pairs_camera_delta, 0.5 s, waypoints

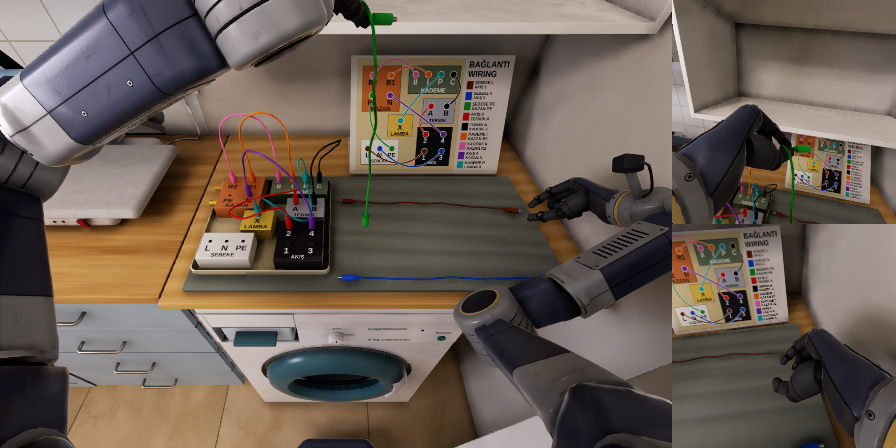R 406 -29 617, -56 33 76, 43 -67 60, 12, tips 15 28 124, 15 67 126, 6 44 74, -10 40 66, -21 39 60. L 27 -250 359, 55 -6 84, 44 87 -23, 0, tips 16 -39 124, 17 -51 125, 6 -44 65, -10 -42 58, -22 -41 53. Base. Head 0 48. Camera 1454, 0 -67 -75

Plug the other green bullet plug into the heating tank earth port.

R: position x=+0 y=+0 z=+0 rotation rx=+0.0 ry=+0.0 rz=-0.1 grip=+1 thumb thumb_x=+0 thumb_y=+0 thumb_z=+0 index index_x=-1 index_y=+1 index_z=+1 middle middle_x=+0 middle_y=+0 middle_z=+0 ring ring_x=+0 ring_y=+0 ring_z=+0 little little_x=+0 little_y=+0 little_z=+0 | L: position x=+105 y=+6 z=+43 rotation rx=+0.0 ry=+0.2 rz=+0.0 thumb thumb_x=+0 thumb_y=-11 thumb_z=-4 index index_x=+2 index_y=+11 index_z=-4 middle middle_x=+0 middle_y=+0 middle_z=-1 ring ring_x=-1 ring_y=-1 ring_z=-2 little little_x=+0 little_y=+0 little_z=-1
